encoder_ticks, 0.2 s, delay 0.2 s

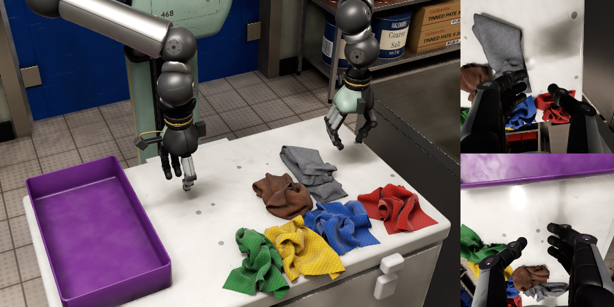R joints 115 28 -121 89 -72 22 -32, 588 -201 971, -1 0 -100, -100 1 1, 34, tips 0 -26 145, 23 25 147, 0 25 147, -23 25 147. L joints 114 29 -124 84 -70 22 34, 613 226 963, 2 -2 -100, 32 95 -1, 35, tips 0 27 145, 23 -26 147, 0 -26 147, -23 -26 147. Torso joints 714. Base. Camera 1524 -527 1780, -72 34 -60, 43 90 0
3356,2371,667,3057,1232,2304,1685,34,0,-26,145,23,25,147,0,25,147,-23,25,147,3346,2382,642,3003,1257,2304,2437,35,0,27,145,23,-26,147,0,-26,147,-23,-26,147,714,0,0,2048

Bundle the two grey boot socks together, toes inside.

3356,2371,667,3057,1232,2304,1685,34,0,-26,145,23,25,147,0,25,147,-23,24,147,3328,2431,699,3096,1244,2238,2673,36,0,27,145,23,-25,147,0,-25,147,-23,-25,147,714,0,0,2048
